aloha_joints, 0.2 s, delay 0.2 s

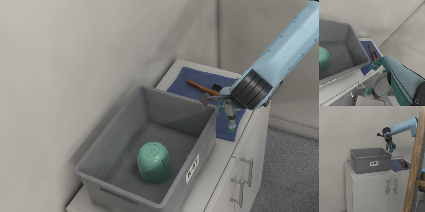R joints -56 36 48 91 119 -86 -50, 364 532 231, 0 6 -100, 98 -18 -1, 66, tips 15 6 125, 24 86 126, 6 88 125, -10 40 66, -21 39 60. Torso joints 569. Camera -362 855 1099, 69 -12 -71, -29 -95 -11
[-0.981, 0.631, 0.845, 1.580, 2.075, -1.497, -0.871, 0.69, 0.015, 0.006, 0.125, 0.024, 0.086, 0.126, 0.006, 0.088, 0.125, -0.010, 0.040, 0.066, -0.021, 0.039, 0.060, 0.569]

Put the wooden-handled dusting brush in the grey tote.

[-0.826, 0.631, 0.782, 1.566, 2.086, -1.434, -0.788, 0.53, 0.015, 0.014, 0.124, 0.024, 0.082, 0.125, 0.006, 0.083, 0.125, -0.010, 0.041, 0.065, -0.021, 0.040, 0.059, 0.569]
